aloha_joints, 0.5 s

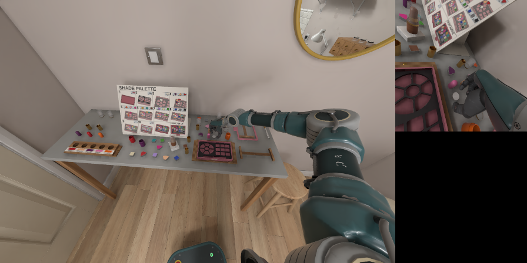R joints 85 50 -114 77 93 -24 1, 642 -243 34, 1 1 -100, 89 45 1, 20, tips 15 22 124, 16 72 125, 6 44 74, -10 40 66, -21 39 59. Torso joints 707. Base. Camera 133 -22 629, 68 -15 -72, -22 -98 0
[1.485, 0.873, -1.993, 1.350, 1.623, -0.425, 0.012, 0.21, 0.015, 0.022, 0.124, 0.016, 0.072, 0.125, 0.006, 0.044, 0.074, -0.010, 0.040, 0.066, -0.021, 0.039, 0.059, 0.707, 0.000, 0.000, 0.000]

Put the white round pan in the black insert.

[1.455, 0.862, -1.986, 1.327, 1.627, -0.406, -0.003, 0.21, 0.015, 0.022, 0.124, 0.016, 0.072, 0.125, 0.006, 0.044, 0.074, -0.010, 0.040, 0.066, -0.021, 0.039, 0.060, 0.707, 0.000, 0.000, 0.000]
